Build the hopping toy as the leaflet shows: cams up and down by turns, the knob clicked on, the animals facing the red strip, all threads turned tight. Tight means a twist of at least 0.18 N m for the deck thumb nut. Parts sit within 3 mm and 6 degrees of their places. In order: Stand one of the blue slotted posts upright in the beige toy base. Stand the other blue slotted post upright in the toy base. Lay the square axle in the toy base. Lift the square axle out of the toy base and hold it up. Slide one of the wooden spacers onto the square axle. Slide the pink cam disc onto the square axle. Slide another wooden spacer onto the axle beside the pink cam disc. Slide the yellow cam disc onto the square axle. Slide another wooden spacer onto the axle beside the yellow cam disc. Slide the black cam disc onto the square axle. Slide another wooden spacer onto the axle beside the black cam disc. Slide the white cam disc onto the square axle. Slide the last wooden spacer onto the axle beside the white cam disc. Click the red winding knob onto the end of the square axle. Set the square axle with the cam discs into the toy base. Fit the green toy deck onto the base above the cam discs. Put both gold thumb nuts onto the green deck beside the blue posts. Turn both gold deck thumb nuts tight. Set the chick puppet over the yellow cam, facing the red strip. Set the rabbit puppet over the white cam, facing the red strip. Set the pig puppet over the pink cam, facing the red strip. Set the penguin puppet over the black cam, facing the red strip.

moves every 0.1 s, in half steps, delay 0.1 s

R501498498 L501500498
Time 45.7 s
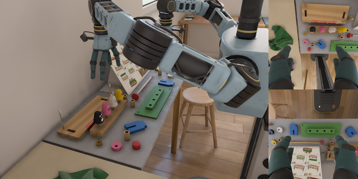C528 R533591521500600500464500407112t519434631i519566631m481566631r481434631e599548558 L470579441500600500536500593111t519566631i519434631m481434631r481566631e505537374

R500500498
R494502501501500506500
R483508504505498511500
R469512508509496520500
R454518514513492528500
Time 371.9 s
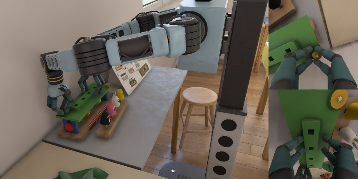C528 R443626486494597477596500472047t518469632i519532631m481531631r481468631e512558537 L418627447500600500432500427004t519511630i519491629m481491630r481509629e469550394

L502476501t500514501i500485501m500484501r500516502
L502478501t500514501i500484501m500484501r500516501
L502482501
Rt500499500 Li500494500
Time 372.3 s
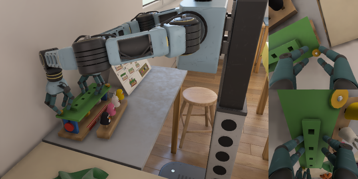C528 R443626486494597477596499472047t519469631i519532631m481531631r481468631e512558537 L418623447500600500432500427030t519524631i519478631m481477631r481522631e469549393

Ri500499500 Lm500498500
hold
Rt500499501
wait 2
R504490501
R504478501t500505500i500495500m500495500r500505500
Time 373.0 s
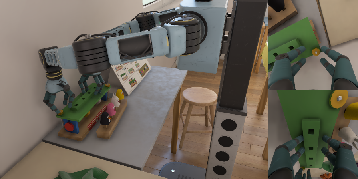C528 R443626486494597477596499472047t519469631i519531631m481531631r481468631e512558537 L418622447500600500432500427039t519528631i519472631m481472631r481528631e469548393

R507458502500494502500
R511444503503484503500t500505499i500495500r500505500
R523450509507446511500t500507498i500490498m500491498r500509498
R533466514513406517500t500507499i500489498m500490498r500511498
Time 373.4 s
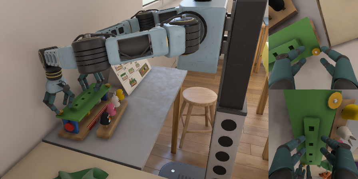C528 R443620486494597477597500475038t519473631i519527631m481527631r481472631e512555539 L418622447500600500432500427039t519528631i519472631m481472631r481528631e469548393

R536480522516378523500t500500501i500499500m500499500r500501500
R538486528516368523500i500505501m500504501r500496501
R535488534516366521500
R532490537515364519500r500497501
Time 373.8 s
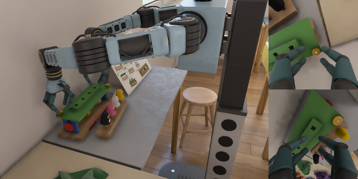C528 R449616490495598482592512538030t519476631i519522630m481522630r481477630e513552545 L418622447500600500432500427039t519528631i519472631m481472631r481528631e469548393

R527494543517364516500
R523498544516364515500
R521502544514362513500
R521504544513362509500
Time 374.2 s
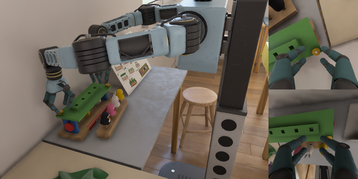C528 R453614497497599488532512594034t519475631i519525631m481525631r481474631e515550551 L418622447500600500432500427039t519528631i519472631m481472631r481528631e469548393

R523508544512362507500
R523512544512362507500
R524518539512364505500
R525520535511370501500 L504496501500502500500t500505500i500495500m500495500r500505500
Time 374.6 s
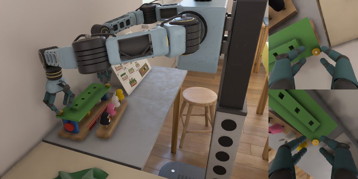C528 R457616504499600494451505587035t519475631i519525631m481525631r481474631e517550556 L418622447500600500432500427039t519528631i519472631m481472631r481528631e469548393

R521518526508394500500 L508486506500508500500
R517516518506422499500 L518476516500522500500
R511516512504456499500 L543470549500560502500
R508520506502480500500 L568474582498600500500e491486529
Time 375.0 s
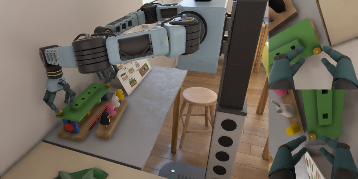C528 R460619509501600499407501537035t519475631i519525631m481525631r481474631e518550558 L419621448500600500428500430048t519532631i519468631m481468631r481532631e470548393

R505522503 L583488607498628500500m500499500e487492547
R502522501 L582504613498634500500e484500566
R502516501 L570518598500616500500
L553524573500590498500
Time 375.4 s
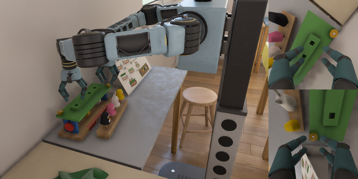C528 R461623510501600500404501528035t519475631i519525631m481525631r481474631e518552558 L431618464499600499400499491049t519532631i519467631m481467631r481532631e468546399

L533528541501554498500
L515526519502526500500
L505518505
hold
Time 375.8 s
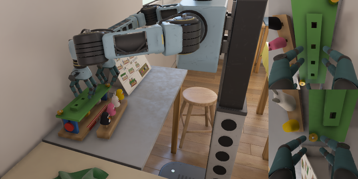C528 R461624510501600500404501529035t519475631i519525631m481525631r481474631e518552558 L437623474500600500405500532049t519532631i519467631m481467631r481532631e467548406

hold
hold
hold
R504504501500508502500 L502504500
R504510501499516502500 L501510498
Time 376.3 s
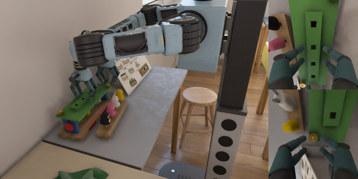C528 R461624510501600500404501529035t519475631i519525631m481525631r481474631e518552558 L437624474499600500405499532049t519532631i519467631m481467631r481532631e467549406

R507516502499522502500 L501514498
R507516502498522500500 L502514500
R507510502500516500500 L502510500
hold
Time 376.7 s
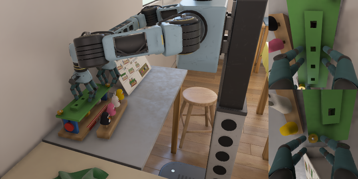C528 R462627511500600500409500540035t519475631i519525631m481525631r481474631e519553558 L437627474499600500405499532049t519532631i519467631m481467631r481532631e467550406

hold
Lt500494500i500506500m500506500r500494500
Lt500488500i500512500m500512500r500488500
Li500512500m500512500
